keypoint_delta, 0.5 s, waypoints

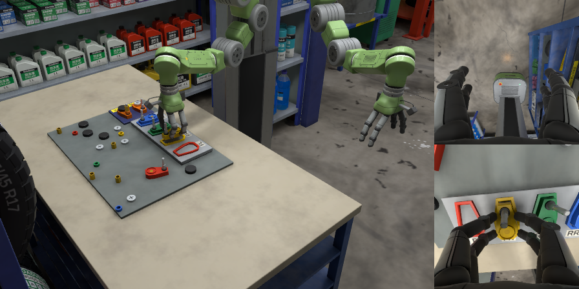R -163 762 1234, -1 100 1, -57 -1 82, 26, tips 18 -22 146, 18 20 145, -18 26 146, -18 -25 146. L 533 750 1176, 0 100 0, -86 0 -51, 126, tips 18 74 147, 18 -74 147, -18 -74 147, -18 74 147. Base. Camera 826, -1 55 83, 100 1 0

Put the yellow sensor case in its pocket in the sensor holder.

R500516503491500510508500486t500509497i500488496m500480493r500517494 L500500501500500499500500499 B500500500
